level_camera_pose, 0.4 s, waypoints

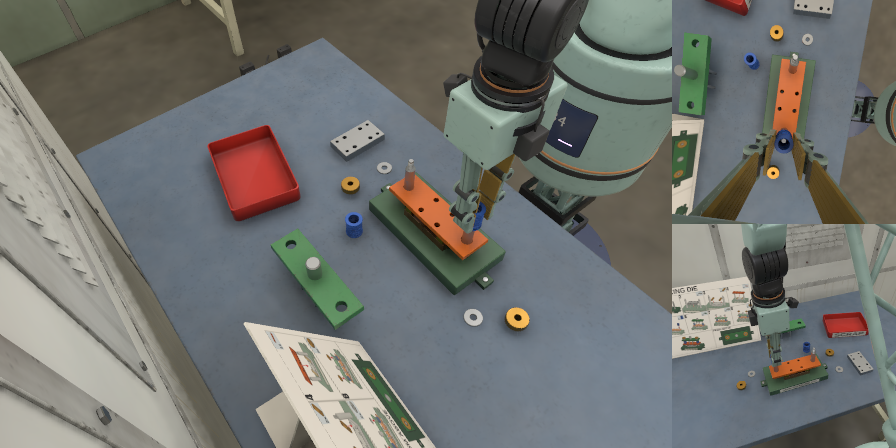R 181 639 480, -1 100 -1, 81 1 58, 31. Base. Camera 790, -5 81 59, 100 6 0
R545660370499600499581501558031 B500500500

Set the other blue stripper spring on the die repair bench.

R544645368500600500581500558023
